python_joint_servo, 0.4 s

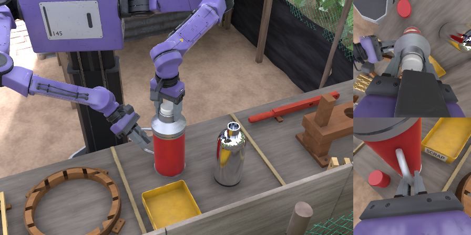R joints 77 -1 71 84 29 37 45, 452 239 108, 34 66 -67, 89 -46 0, 15. L joints 126 66 53 109 -47 -100 -147, 475 321 265, 0 0 -100, 58 81 1, 58. Torso joints 804. Camera 1413 300 1110, -73 4 -68, 6 100 -1
right.servo_j([1.348, -0.026, 1.237, 1.467, 0.512, 0.653, 0.778])
right.gripper.move(0.015)
left.servo_j([2.207, 1.147, 0.928, 1.902, -0.822, -1.740, -2.566])
left.gripper.move(0.058)
torso.move(0.804)

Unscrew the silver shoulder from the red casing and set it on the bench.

right.servo_j([1.348, -0.027, 1.236, 1.466, 0.512, 0.652, 0.777])
right.gripper.move(0.000)
left.servo_j([2.228, 1.139, 0.901, 1.900, -0.818, -1.727, -2.410])
left.gripper.move(0.047)
